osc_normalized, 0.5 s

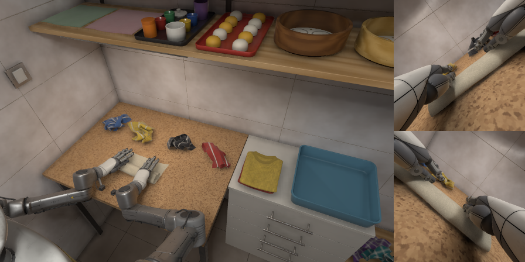R 609 142 784, 41 6 -91, 90 13 41, 37, tips 31 105 100, 29 152 109, 5 166 110, -19 156 106. L 610 295 783, 42 -7 -91, -90 14 -42, 36, tips 31 -107 98, 28 -152 108, 5 -166 110, -19 -157 105. Base. Camera 83 -433 1806, 64 33 -69, 41 -91 -5

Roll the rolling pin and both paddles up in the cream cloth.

[0.085, 0.004, -0.005, 0.000, 0.000, 0.000, 0.21, -0.001, -0.003, 0.007, 0.000, 0.000, 0.000, 0.000, 0.000, 0.000, 0.000, 0.000, 0.000, 0.089, 0.002, 0.009, 0.000, 0.000, 0.000, 0.09, -0.002, 0.016, 0.015, 0.000, 0.000, 0.000, 0.000, 0.000, 0.000, 0.000, 0.000, 0.000, 0.000, 0.000, 0.000]
